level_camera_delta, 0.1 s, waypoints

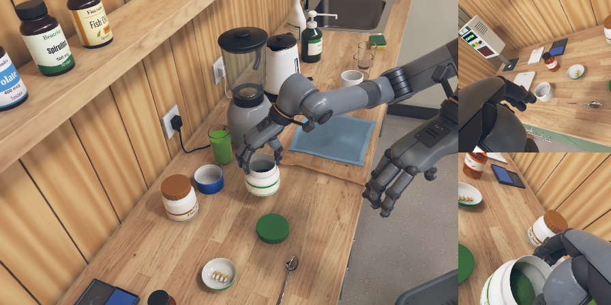R 12 674 728, 0 100 0, -98 0 -18, 69, tips 16 6 124, 28 91 125, 6 91 124, -13 41 58. L 243 486 440, 0 100 0, 94 0 35, 96, tips 17 13 122, 29 -106 123, 6 -107 125, -18 -107 121. Camera 1721, -7 65 76, 99 11 0

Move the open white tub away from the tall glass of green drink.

R571494438499501500486t504541492i498478499m500478497r500500499 L500500500
